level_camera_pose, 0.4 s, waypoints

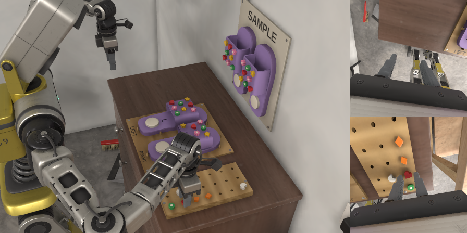R 27 891 690, 0 100 0, 33 0 -94, 25. L -240 780 1235, 0 100 0, 31 0 -95, 56. Base. Camera 920, 0 65 76, 100 0 0
R507723422500600500533500406025 L440695559500600500531500405056 B500500500

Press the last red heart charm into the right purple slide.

R507727422500600500534500406025
